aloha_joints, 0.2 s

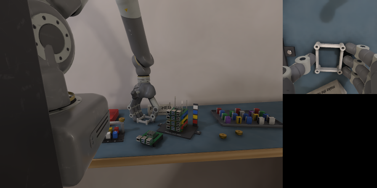R joints 19 39 -1 110 -8 36 -89, 541 -170 24, 0 0 -100, 51 86 0, 60, tips 0 -43 176, 30 40 178, 0 40 178, -30 40 178. Torso joints 758. Base. Camera -194 -197 310, 97 5 -23, 5 -100 -4
[0.331, 0.682, -0.011, 1.921, -0.141, 0.626, -1.551, 0.39, 0.000, -0.043, 0.176, 0.030, 0.040, 0.178, 0.000, 0.040, 0.178, -0.030, 0.040, 0.178, 0.758, 0.000, 0.000, 0.000]

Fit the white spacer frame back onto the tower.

[0.330, 0.684, -0.013, 1.920, -0.142, 0.627, -1.549, 0.28, 0.000, -0.042, 0.176, 0.030, 0.035, 0.178, 0.000, 0.035, 0.178, -0.030, 0.035, 0.178, 0.758, 0.000, 0.000, 0.000]
